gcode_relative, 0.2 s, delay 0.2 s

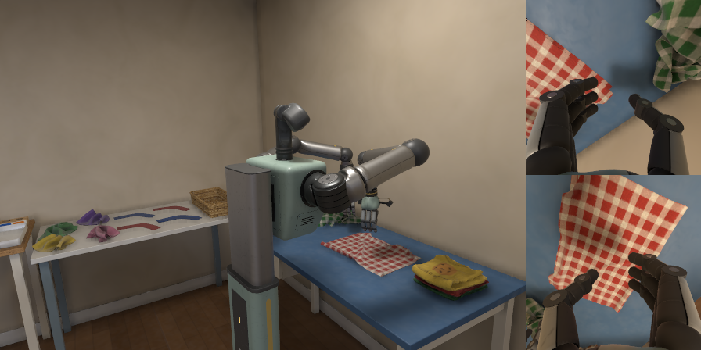R 502 -36 990, 9 -2 -100, -91 -40 -7, 45, tips 0 -32 145, 23 30 146, 0 30 146, -23 30 147. L 636 230 972, 12 0 -99, 79 61 9, 46, tips 0 33 145, 23 -31 147, 0 -31 147, -23 -31 147. Base. Camera -678 -1049 1559, 51 84 -21, 85 -53 -5

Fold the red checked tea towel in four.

T1 G91 G1 X-9.8 Y22.7 Z-3.1 A-0.9 B0.3 C7.2 S44.7
T2 G91 G1 X0.6 Y-5.1 Z-3.1 A-1.0 B0.6 C5.7 S45.7
